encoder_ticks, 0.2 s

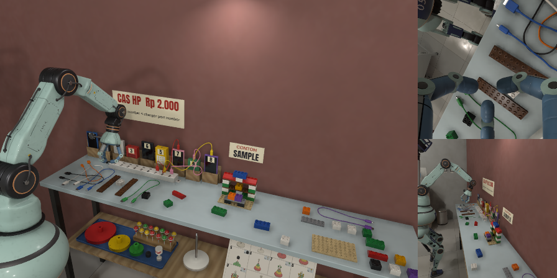R joints 14 29 94 1 73 -3, 404 -109 139, -39 9 -92, 90 -20 -40, 27, tips 0 -21 133, 19 11 133, -18 11 133. Torso joints 282. Base. Camera -786 -764 829, 91 13 -39, 15 -99 4
2212,2383,3115,2059,2879,2016,27,0,-21,133,19,11,133,-18,11,133,282,0,0,2048

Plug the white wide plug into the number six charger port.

2212,2383,3115,2059,2878,2016,26,0,-21,133,19,11,133,-18,11,133,282,6,29,2048
